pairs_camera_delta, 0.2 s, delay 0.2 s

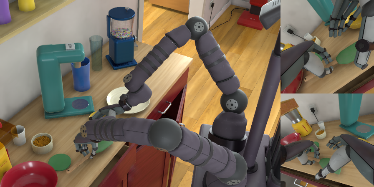R -170 170 1648, -34 93 -16, -85 -23 47, 106, tips 15 -18 140, 21 102 141, 4 103 141, -14 105 136, -28 106 121. L -220 255 1629, -7 81 59, 81 38 -44, 11, tips 14 -24 140, 24 -50 141, 6 -51 140, -9 -35 59, -22 -34 53. Camera 1246, 4 -79 -61

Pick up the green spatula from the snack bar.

R: position x=-108 y=-28 z=+7 rotation rx=-0.1 ry=+6.1 rz=+9.9 grip=+1 thumb thumb_x=+0 thumb_y=+0 thumb_z=+1 index index_x=+0 index_y=+0 index_z=+0 middle middle_x=+0 middle_y=+0 middle_z=+0 ring ring_x=+1 ring_y=-2 ring_z=+0 little little_x=+0 little_y=-1 little_z=+0 | L: position x=+21 y=-55 z=-69 rotation rx=-6.0 ry=-6.4 rz=+0.2 grip=-11 thumb thumb_x=+2 thumb_y=-16 thumb_z=-5 index index_x=-2 index_y=+8 index_z=-4 middle middle_x=-1 middle_y=+5 middle_z=-3 ring ring_x=+0 ring_y=-2 ring_z=-1 little little_x=-1 little_y=-1 little_z=-1
